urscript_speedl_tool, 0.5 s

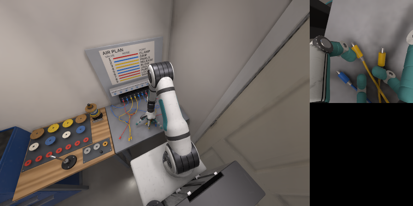R -46 861 460, -7 92 -39, 16 40 90, 38, tips 0 -27 133, 113 -37 129, 16 22 132, -15 22 133, -112 -37 129. Base. Camera 880, 0 77 64, 100 0 0

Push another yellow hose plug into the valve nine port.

speedl(in_tool([0.001, -0.008, 0.023, -0.01, 0.00, 0.01]), a=5)
rq_move(193)
set_thumb([0.000, 0.000, 0.000])
set_index([0.000, 0.000, 0.000])
set_middle([-0.001, 0.000, 0.002])
set_ring([0.000, 0.000, 0.000])
set_little([0.000, 0.000, 0.000])
set_base([0.000, 0.000, 0.000])
